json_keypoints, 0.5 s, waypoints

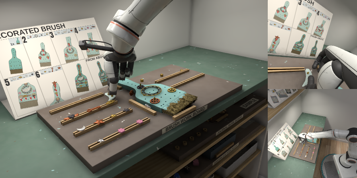R 639 -343 847, 15 0 -99, 57 -82 9, 14, tips 24 41 155, 24 91 157, 9 62 105, -14 57 94, -30 56 84. Base. Camera 183 320 1205, 44 -80 -41, -89 -46 -4
{"arm": {"points": [620.8, -343.0, 965.8, 629.1, -329.6, 845.7, 648.4, -357.1, 848.7], "thumb": [24.2, 41.4, 154.7], "index": [24.4, 91.2, 156.9], "middle": [9.2, 61.5, 105.2], "ring": [-14.1, 57.0, 94.3], "little": [-30.0, 55.7, 84.4]}, "base": [0.0, 0.0, 0.000]}

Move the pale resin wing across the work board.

{"arm": {"points": [606.2, -333.5, 966.2, 635.0, -324.7, 848.7, 635.9, -358.5, 851.4], "thumb": [24.3, 41.3, 154.7], "index": [24.0, 90.9, 156.7], "middle": [9.2, 61.7, 105.5], "ring": [-14.2, 57.1, 94.2], "little": [-29.5, 55.7, 84.7]}}
